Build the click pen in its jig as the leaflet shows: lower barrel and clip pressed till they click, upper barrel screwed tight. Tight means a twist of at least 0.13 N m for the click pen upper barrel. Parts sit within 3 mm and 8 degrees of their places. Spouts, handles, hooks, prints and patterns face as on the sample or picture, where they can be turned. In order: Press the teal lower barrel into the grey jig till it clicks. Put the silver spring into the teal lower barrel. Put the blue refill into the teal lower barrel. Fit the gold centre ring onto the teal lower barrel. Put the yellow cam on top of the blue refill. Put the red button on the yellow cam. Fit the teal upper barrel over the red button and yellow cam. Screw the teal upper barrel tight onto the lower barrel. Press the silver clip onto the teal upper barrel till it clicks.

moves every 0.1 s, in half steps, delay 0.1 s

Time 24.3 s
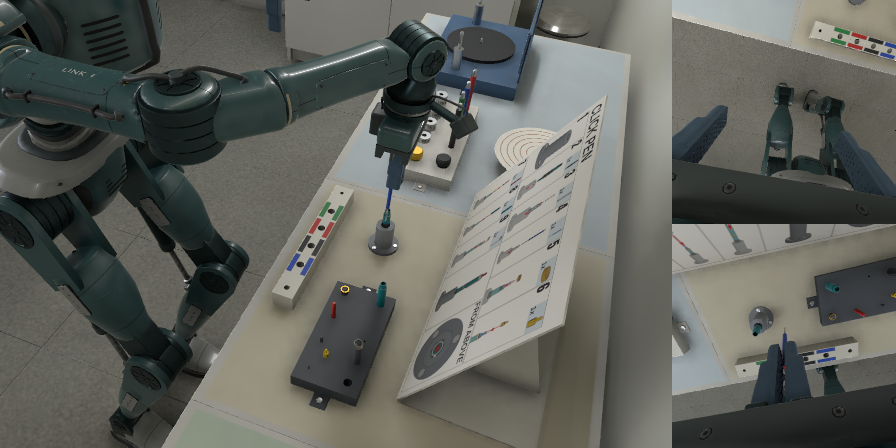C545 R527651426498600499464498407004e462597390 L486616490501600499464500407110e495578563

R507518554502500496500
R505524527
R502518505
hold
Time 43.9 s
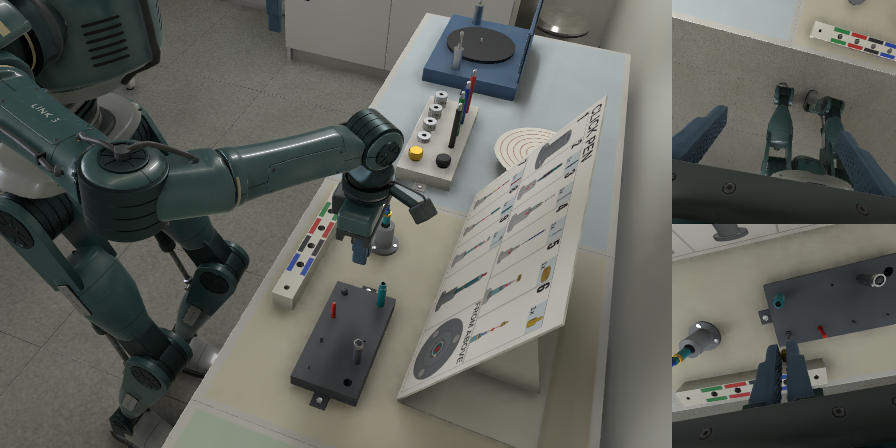C545 R516669406500600500463500407007e451605370 L486616490501600499464500407110e495578563

R539482594
R539488594
R536498586
R530508572
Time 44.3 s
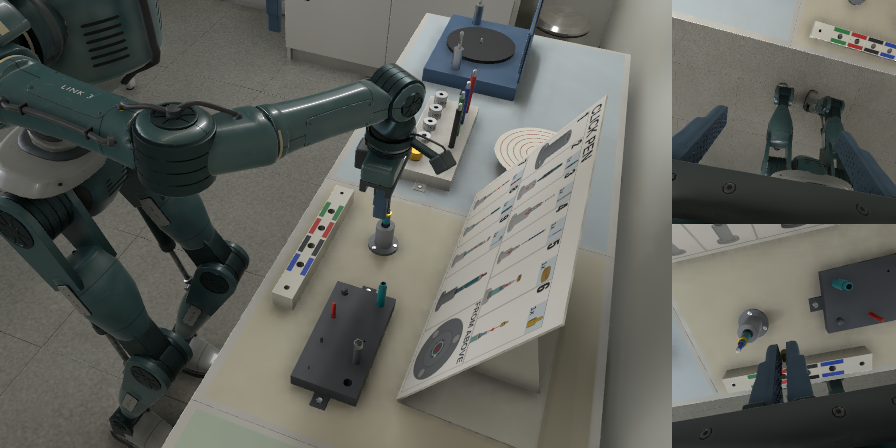C545 R523666423500600500464500407007e461604387 L486616490501600499464500407110e495578563

R520518547
R509522522
R504516506
hold
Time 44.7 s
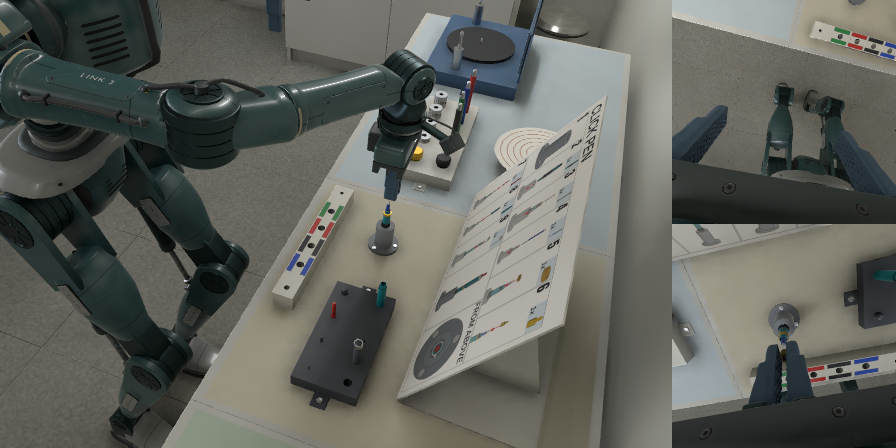C545 R529668436500600500463500407007e465606398 L486616490501600499464500407110e495578563

hold
hold
R498504499
R498510499
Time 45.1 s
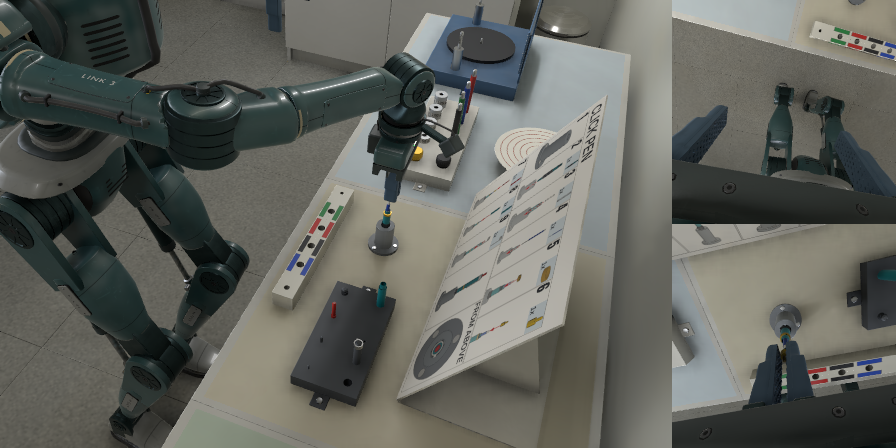C545 R529669437500600500464500407007e465607399 L486616490501600499464500407110e495578563

R498512499
R500510500
R500506500
R500506500
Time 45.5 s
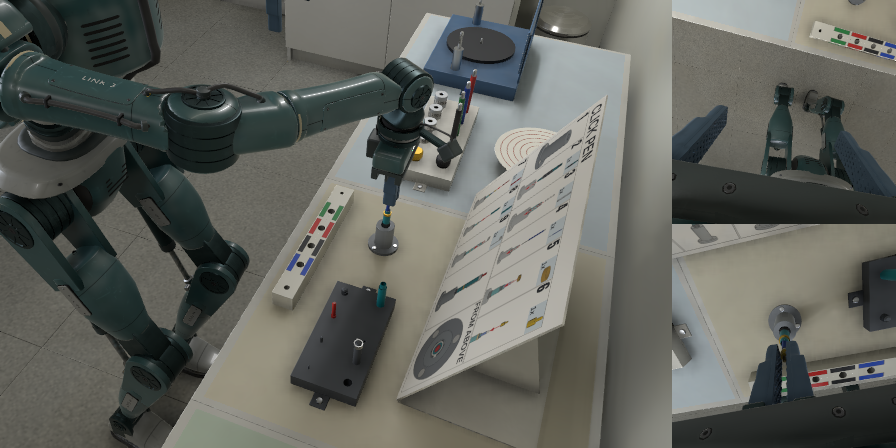C545 R529671436500600500464500407007e465608398 L486616490501600499464500407110e495578563

hold
hold
hold
R500502500
R500504500500500500511
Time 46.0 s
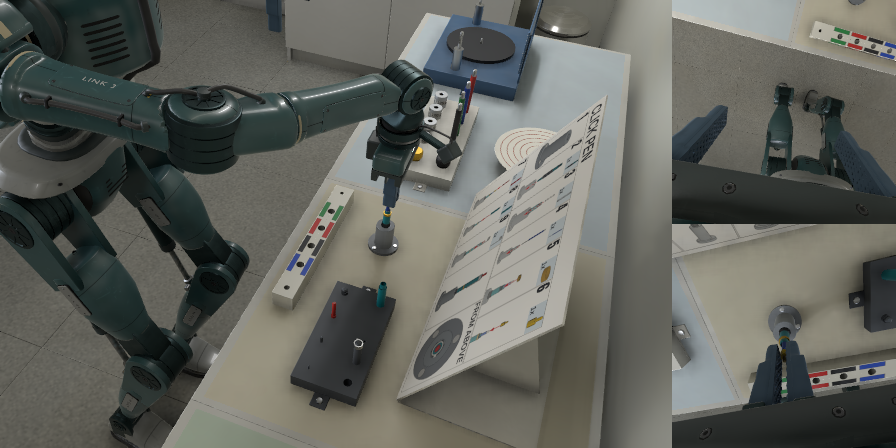C545 R529672436500600500464500407007e465608399 L486616490501600499464500407110e495578563

hold
R500502500
hold
R500498500
R500486500
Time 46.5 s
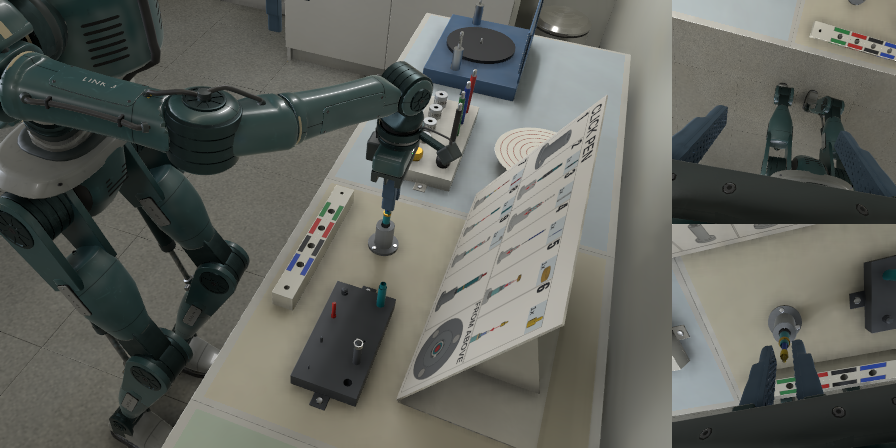C545 R529672436500600500464500407018e465608399 L486616490501600499464500407110e495578563

R498472499
R495464491
R489464481
R480478459
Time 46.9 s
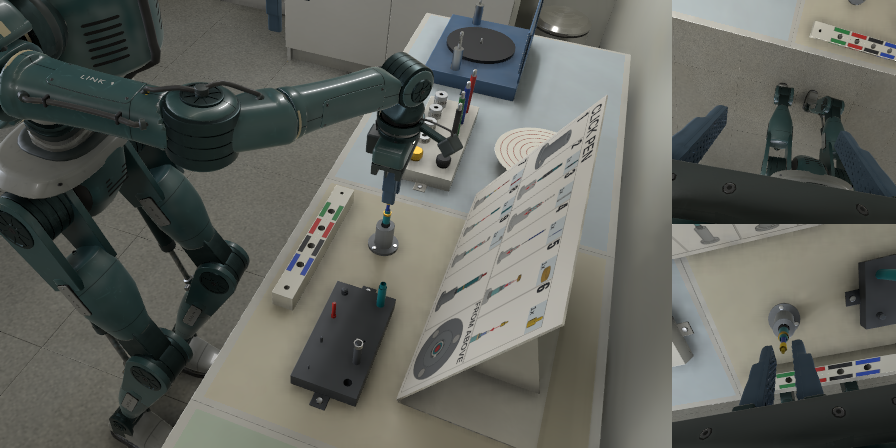C545 R528669436500600500464500407018e464606397 L486616490501600499464500407110e495578563

R468494438
R460508421
R456518415
R456526412
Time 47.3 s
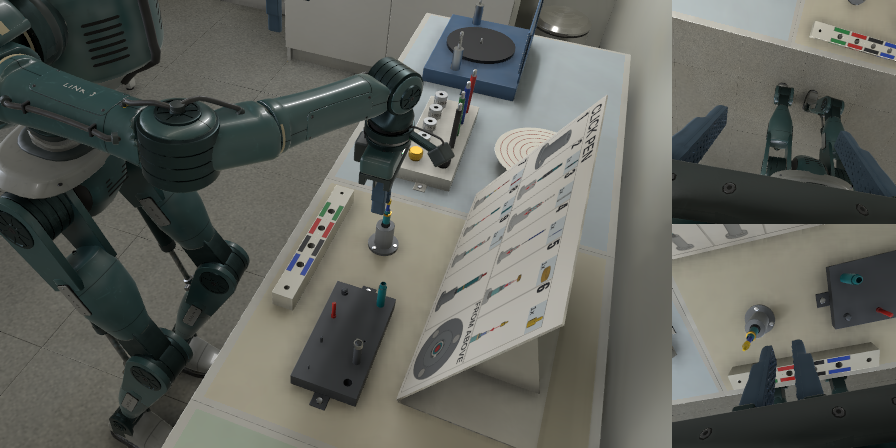C545 R523665427501600500464500407018e459604384 L486617490501600499464500407110e495578563

R456528412
R456532415
R457536419
R461540428
